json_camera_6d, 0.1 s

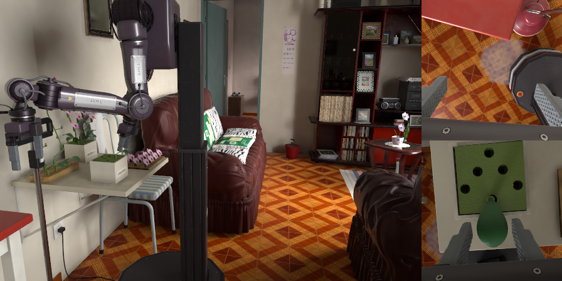R -404 31 1532, -32 91 28, 20 -23 95, 49. L -545 59 997, 0 97 23, 4 -23 97, 110. Base. Camera 542, 0 -97 -23
{"right": {"position": [-0.404, 0.031, 1.532], "rotation": [-0.926, -0.361, 0.112, 0.202, -0.225, 0.953], "gripper": 0.049}, "left": {"position": [-0.545, 0.059, 0.997], "rotation": [-0.999, -0.012, 0.039, 0.041, -0.231, 0.972], "gripper": 0.110}, "base": [0.000, 0.000, 0.000]}

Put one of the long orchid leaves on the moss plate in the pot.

{"right": {"position": [-0.400, 0.007, 1.527], "rotation": [-0.926, -0.361, 0.111, 0.202, -0.225, 0.953], "gripper": 0.049}, "left": {"position": [-0.545, 0.058, 0.997], "rotation": [-0.999, -0.013, 0.039, 0.041, -0.230, 0.972], "gripper": 0.110}, "base": [0.000, 0.000, 0.000]}
